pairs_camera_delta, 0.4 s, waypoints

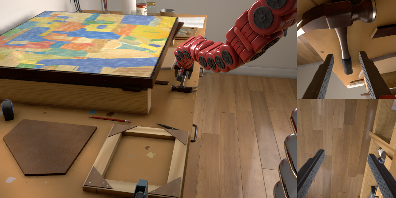R 493 -263 1342, 0 88 47, -98 -8 16, 80. L 159 -108 1571, 4 33 94, -98 -18 11, 47. Camera 698, 0 -88 -47

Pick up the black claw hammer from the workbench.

R: position x=+0 y=+0 z=+0 rotation rx=+0.1 ry=+0.0 rz=+0.0 | L: position x=+0 y=+5 z=+3
